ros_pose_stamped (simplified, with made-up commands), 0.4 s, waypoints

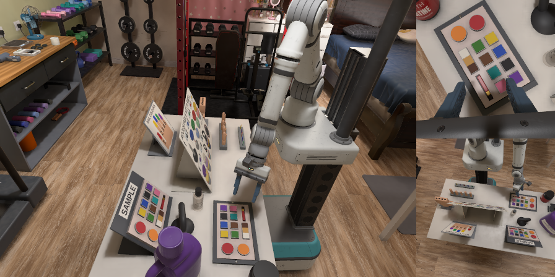R 356 380 919, 20 35 -92, 86 -51 -1, 60. Camera 553 981 1607, -7 -80 -59, -100 5 5
pose: {position: {x: 0.3555, y: 0.3799, z: 0.9191}, orientation: {x: -0.851, y: -0.485, z: -0.175, w: 0.103}}
gripper: {position: 0.0597}

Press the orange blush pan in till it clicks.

pose: {position: {x: 0.3540, y: 0.3804, z: 0.9187}, orientation: {x: -0.850, y: -0.486, z: -0.178, w: 0.101}}
